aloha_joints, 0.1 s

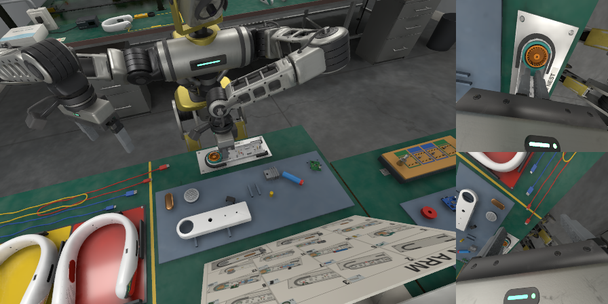R joints 149 71 -121 119 -62 103 -95, 322 -307 953, 0 0 -100, -63 -78 0, 110. L joints 108 10 -107 113 102 -71 7, 314 -19 780, 0 0 -100, -100 2 0, 9. Torso joints 240. Base. Camera 754 -96 1325, -62 13 -77, 27 96 -6
[1.882, 0.173, -1.867, 1.968, 1.774, -1.237, 0.127, 0.08, 2.594, 1.232, -2.114, 2.078, -1.084, 1.802, -1.652, 1.00, 0.240, 0.000, 0.000, 0.000]

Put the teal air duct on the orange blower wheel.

[1.882, 0.173, -1.867, 1.968, 1.774, -1.237, 0.128, 0.22, 2.594, 1.231, -2.114, 2.077, -1.084, 1.803, -1.652, 1.00, 0.240, 0.000, 0.000, 0.000]
